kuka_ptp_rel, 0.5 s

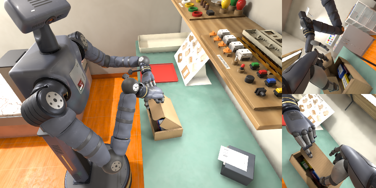R joints 32 14 -41 129 17 -99 29, 462 -20 1036, 14 6 -99, 89 42 15, 51, tips 15 1 124, 15 92 125, 6 44 75, -10 40 66, -21 39 60. L joints 18 40 -25 110 103 -60 -84, 449 85 991, 31 -56 -77, 24 83 -51, 55, tips 15 1 125, 15 -95 126, 7 -43 74, -10 -40 66, -21 -39 59. Torso joints 763. Base. Camera 379 -629 1664, 2 74 -68, 100 -6 -4

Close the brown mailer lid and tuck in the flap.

R: PTP_REL {A1 9.01, A2 -1.31, A3 -0.43, A4 -14.57, A5 13.28, A6 -5.72, A7 -2.37}
L: PTP_REL {A1 0.01, A2 0.07, A3 0.03, A4 0.16, A5 -0.01, A6 0.02, A7 0.14}
L: GRIP(54.8)
